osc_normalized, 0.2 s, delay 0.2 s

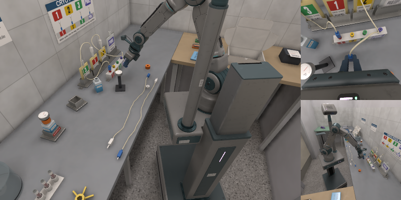R 388 430 99, 23 41 -88, 88 -48 0, 13. Base. Camera -594 397 711, 72 -9 -69, -10 -99 3

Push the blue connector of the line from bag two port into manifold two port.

[0.076, 0.084, 0.056, 0.184, -0.085, 0.047, 1.00, 0.000, 0.000, 0.000]
